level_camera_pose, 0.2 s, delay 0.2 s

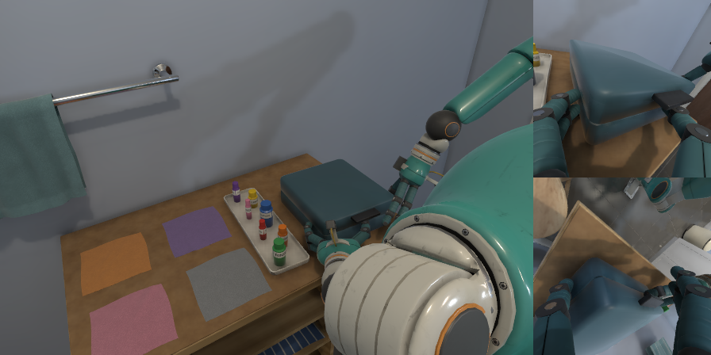R 267 537 664, -49 84 -23, -18 -35 -92, 126, tips 0 -78 145, 12 74 146, -12 74 147. L 139 545 627, 14 19 97, 97 -22 -9, 112, tips 0 64 145, 12 -64 146, -12 -66 146. Camera 593, -3 54 84, 100 5 0
R567634416451584477482465408126t500500500i500500500m500500500 L535636407514519597597478491112t500500500i500500500m500500500

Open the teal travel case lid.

R565635415451584476484464408119t500511504 L536636408515519597597477490095t500494501i500506502m500508502
